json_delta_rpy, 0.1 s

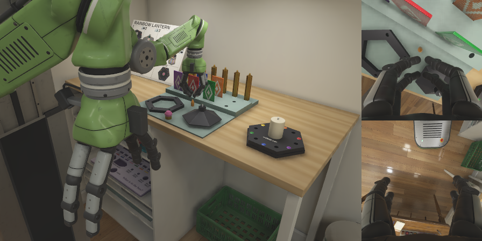R 362 -139 226, 0 0 -100, 0 100 0, 126, tips 18 -74 147, 18 74 147, -18 74 147, -18 -74 147. L 153 584 73, 0 -1 -100, 97 23 0, 7, tips 19 13 144, 18 -10 143, -18 -9 143, -18 10 143. Base. Camera 586 -384 501, -40 79 -46, 89 45 1

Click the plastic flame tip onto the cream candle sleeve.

{"left": {"position": {"x": -1.3, "y": 1.1, "z": -3.9}, "rotation": {"roll": 0.1, "pitch": 0.2, "yaw": 0.7}, "grip": 0.01, "thumb": {"thumb_x": 0.0, "thumb_y": 1.5, "thumb_z": 0.8}, "index": {"index_x": 0.0, "index_y": -3.4, "index_z": 1.6}, "middle": {"middle_x": 0.0, "middle_y": -3.3, "middle_z": 1.2}, "ring": {"ring_x": 0.0, "ring_y": 3.1, "ring_z": 1.6}}}
